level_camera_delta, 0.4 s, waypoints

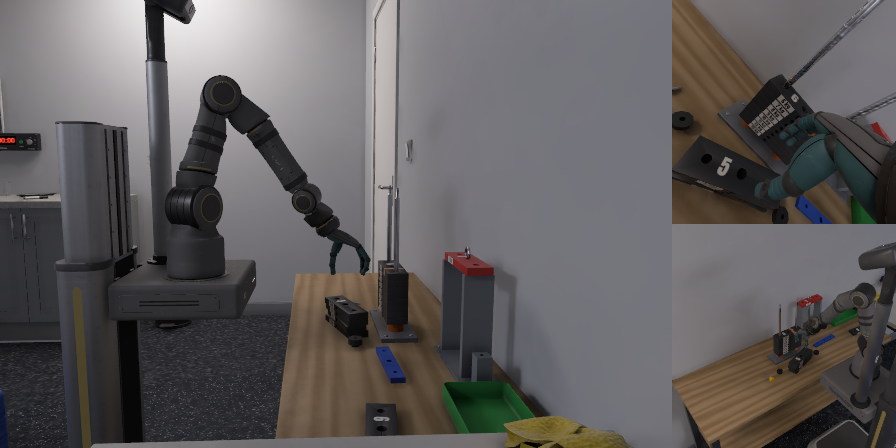R 31 284 1295, -1 100 2, 99 0 11, 63, tips 13 2 104, 19 77 106, 5 77 106. Base. Camera 438, 0 13 99, 100 0 0

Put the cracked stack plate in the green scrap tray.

R510464503496514499499t500499501i500501500m500500500 B500500500
